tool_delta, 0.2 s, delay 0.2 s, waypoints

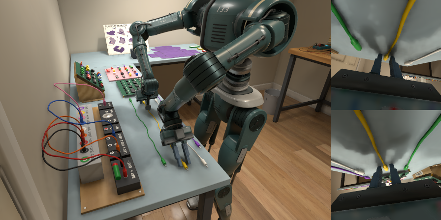R -122 530 1073, -25 71 65, -93 0 -36, 22. L 64 530 581, 26 70 -67, 94 -1 35, 22. Base. Camera 1365, 0 48 88, 100 0 0

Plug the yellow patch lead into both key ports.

R501500501500500501478 L501500501499500499478 B500500500
